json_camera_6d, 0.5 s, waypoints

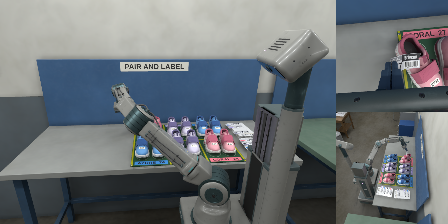R -246 31 1288, 4 64 77, 100 -9 2, 0. Base. Camera 585, 1 -94 -34
{"arm": {"position": [-0.246, 0.031, 1.288], "rotation": [-0.079, -0.762, 0.643, 0.996, -0.087, 0.018], "gripper": 0.000}, "base": [0.000, 0.000, 0.000]}

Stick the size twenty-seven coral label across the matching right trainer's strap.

{"arm": {"position": [-0.241, 0.049, 1.352], "rotation": [-0.077, -0.765, 0.640, 0.995, -0.018, 0.097], "gripper": 0.000}, "base": [0.000, 0.000, 0.000]}
